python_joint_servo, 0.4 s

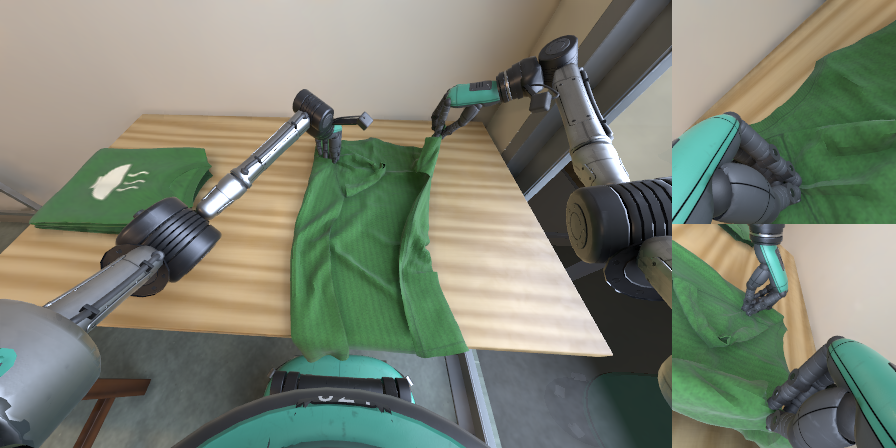R joints 74 23 -21 40 78 -87 -76, 676 -230 914, 12 21 -97, 26 94 24, 0, tips 15 38 125, 22 51 126, 4 49 126, -12 47 122, -28 49 110. L joints 63 10 -46 66 24 -68 31, 681 38 823, 1 -3 -100, -99 13 -1, 0, tips 15 -41 125, 21 -52 126, 4 -48 126, -12 -47 122, -28 -49 109. Torso joints 211. Base. Head 3 46. Camera 149 4 1249, 57 4 -82, 5 -100 -1
right.servo_j([1.294, 0.410, -0.365, 0.706, 1.367, -1.519, -1.330])
right.gripper.move(0.000)
right.move_thumb(0.015, 0.038, 0.125)
right.move_index(0.022, 0.051, 0.126)
right.move_middle(0.004, 0.049, 0.126)
right.move_ring(-0.012, 0.047, 0.122)
right.move_little(-0.028, 0.049, 0.110)
left.servo_j([1.105, 0.169, -0.809, 1.146, 0.427, -1.191, 0.546])
left.gripper.move(0.000)
left.move_thumb(0.015, -0.041, 0.125)
left.move_index(0.021, -0.052, 0.126)
left.move_middle(0.004, -0.048, 0.126)
left.move_ring(-0.012, -0.047, 0.122)
left.move_little(-0.028, -0.049, 0.109)
torso.move(0.211)
base.move(0.000, 0.000, 0.000)
head.move(0.051, 0.798)

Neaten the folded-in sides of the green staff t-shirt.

right.move_thumb(0.021, 0.083, 0.099)
right.move_index(0.018, 0.024, 0.112)
right.move_middle(0.005, 0.036, 0.118)
right.move_little(-0.028, 0.050, 0.109)
left.servo_j([1.116, 0.181, -0.797, 1.169, 0.440, -1.219, 0.536])
left.move_thumb(0.021, -0.083, 0.099)
left.move_index(0.019, -0.026, 0.113)
left.move_middle(0.005, -0.035, 0.118)
left.move_ring(-0.012, -0.048, 0.122)
left.move_little(-0.028, -0.050, 0.109)
